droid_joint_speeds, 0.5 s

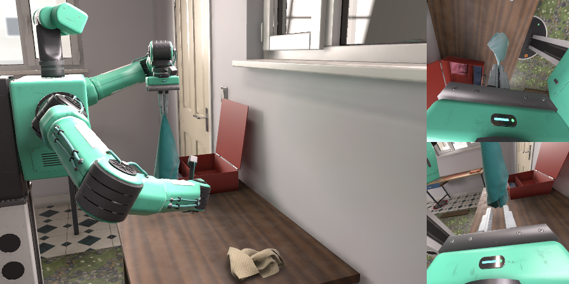R joints 49 75 -81 121 164 -41 -110, 406 -180 199, 0 99 -16, 100 0 0, 26. L joints 106 20 -77 115 111 -99 8, 407 2 415, 0 -1 -100, -100 0 0, 2. Torso joints 686. Base. Camera 130 -1332 618, 32 92 -23, 94 -33 -2

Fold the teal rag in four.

[0.00, 0.00, 0.00, 0.00, 0.00, 0.00, 0.00, 0.77, 0.00, 0.00, 0.00, 0.00, 0.00, 0.00, 0.00, 1.00, 0.000, 0.000, 0.000, 0.000]
